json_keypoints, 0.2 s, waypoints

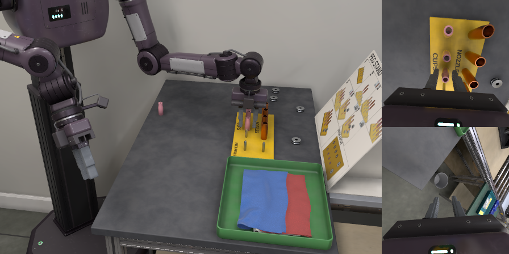R 574 -193 1003, 53 0 -85, 85 0 53, 31. L 475 416 869, 0 0 -100, 75 66 0, 33. Base. Camera 1357 -510 1604, -68 53 -51, 62 79 -1
{"right": {"points": [510.6, -192.6, 1104.4, 552.5, -193.0, 989.1, 596.0, -193.0, 1016.3]}, "left": {"points": [475.3, 416.3, 988.9, 495.3, 434.0, 868.9, 455.4, 398.9, 868.8]}, "base": [0.0, 0.0, 0.000]}

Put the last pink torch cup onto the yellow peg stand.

{"right": {"points": [510.3, -192.8, 1104.8, 552.2, -193.1, 989.4, 595.7, -193.0, 1016.7]}, "left": {"points": [475.1, 416.7, 991.1, 495.4, 434.5, 871.2, 455.5, 399.4, 871.0]}}
